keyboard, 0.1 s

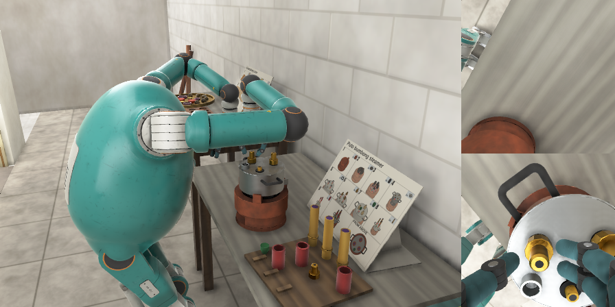R 65 513 1322, 1 100 0, 97 -1 -23, 34, tips 0 -26 145, 12 24 146, -12 26 147. L -11 579 1503, -1 100 2, 67 -1 74, 126, tips 0 95 132, 12 -93 134, -12 -93 134. Base. Camera 769, -1 37 93, 100 2 0

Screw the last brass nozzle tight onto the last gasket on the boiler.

R> d5 r12 s13 q1
